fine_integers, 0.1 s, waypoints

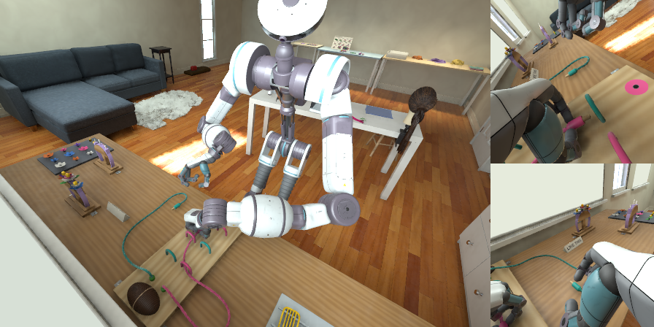R 500 -168 117, 53 30 -79, 48 -88 -1, 23, tips 24 28 133, 25 89 135, 9 54 93. L 621 -32 25, 0 -1 -100, 1 100 -1, 2, tips 24 -40 132, 27 -73 135, 8 -54 88. Base. Camera 1014 422 813, -69 -43 -59, -57 82 5
50048,-16785,11745,-27393,-6944,-9331,2303,2393,2814,13270,2492,8872,13474,866,5441,9332,62078,-3208,2452,161,31411,-102,245,2437,-4045,13237,2741,-7281,13455,838,-5379,8753,0,0,0

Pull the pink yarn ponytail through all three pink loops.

49999,-16746,11769,-27400,-6943,-9333,2325,2393,2791,13273,2498,8916,13477,866,5434,9362,61829,927,2633,416,31360,-76,39,2505,-4419,13108,2795,-6940,13320,840,-5379,8216,0,40,-5
